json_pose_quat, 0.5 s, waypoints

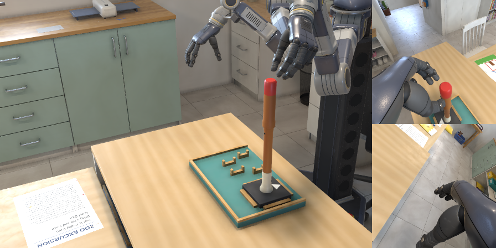R 488 -77 1012, 0 0 -100, 100 0 0, 96, tips 15 -12 123, 21 106 124, 4 106 125, -13 107 122, -28 104 102. L 542 509 1184, 49 -4 -87, -18 -98 -5, 38, tips 15 -20 125, 24 -74 126, 6 -73 126, -10 -40 66, -21 -39 59. Base. Camera 1114 1376 1585, -30 -83 -47, -93 37 -5
{"right": {"position": [0.488, -0.077, 1.012], "rotation": [0.000, -0.707, -0.707, 0.002], "gripper": 0.096, "thumb": [0.015, -0.012, 0.123], "index": [0.021, 0.106, 0.124], "middle": [0.004, 0.106, 0.125], "ring": [-0.013, 0.107, 0.122], "little": [-0.028, 0.104, 0.102]}, "left": {"position": [0.542, 0.509, 1.184], "rotation": [0.003, -0.962, 0.094, -0.255], "gripper": 0.038, "thumb": [0.015, -0.020, 0.125], "index": [0.024, -0.074, 0.126], "middle": [0.006, -0.073, 0.126], "ring": [-0.010, -0.040, 0.066], "little": [-0.021, -0.039, 0.059]}, "base": [0.000, 0.000, 0.000]}

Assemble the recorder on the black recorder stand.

{"right": {"position": [0.487, -0.077, 1.012], "rotation": [0.001, -0.707, -0.707, 0.001]}, "left": {"position": [0.480, 0.471, 1.209], "rotation": [0.067, -0.934, 0.106, -0.334], "gripper": 0.039, "index": [0.025, -0.074, 0.126]}}
